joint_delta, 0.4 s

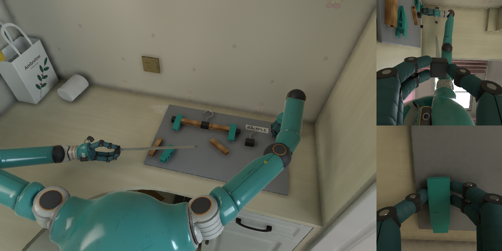R joints 109 80 -68 37 93 -94 -102, 598 -590 32, 1 0 -100, 9 100 0, 27, tips 0 -23 145, 12 22 147, -12 21 147. L joints 123 106 -117 132 33 47 -141, 396 130 132, 10 -99 6, 0 6 100, 20, tips 0 19 145, 12 -18 146, -12 -18 146. Torso joints 272. Base. Camera -222 -209 987, 67 5 -74, 6 -100 -1

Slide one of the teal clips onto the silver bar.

R500500500500500500500481t500526488i500482493m500479492 L499499500500503503496485t500476488i500519493m500520492 B500500500
